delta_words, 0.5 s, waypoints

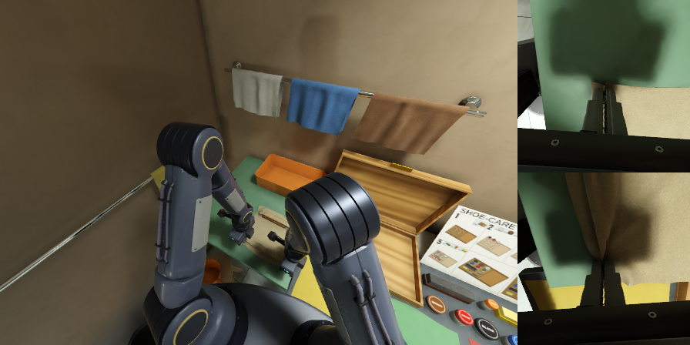R 116 720 214, -1 100 -1, 50 1 86, 2. L -64 720 316, -1 100 -1, 50 1 86, 2. Base. Head 15 45. Camera 736, 0 71 71, 100 0 0

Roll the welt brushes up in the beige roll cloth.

R right 8 up 48 away 13 tipaway 0 open 1 L right 8 up 50 away 13 tipaway 0 open 2 B500500500 E501500
